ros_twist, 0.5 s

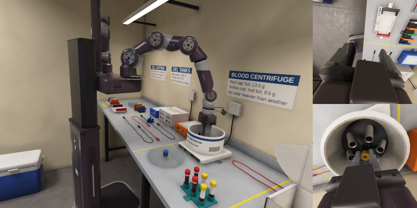R 321 -527 100, 0 0 -100, 40 92 0, 26. L 191 432 296, 0 0 -100, 94 -34 0, 94. Base. Camera -461 -993 464, 65 73 -23, 76 -65 5

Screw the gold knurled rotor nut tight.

right_twist: {linear: {x: 0.000, y: 0.000, z: 0.000}, angular: {x: -0.01, y: -0.01, z: -0.44}}
right_gripper: {position: 0.000}
left_twist: {linear: {x: 0.000, y: 0.000, z: 0.000}, angular: {x: 0.00, y: 0.00, z: 0.00}}
left_gripper: {position: 0.094}
cmd_vel: {linear: {x: 0.000, y: 0.000}, angular: {z: 0.000}}
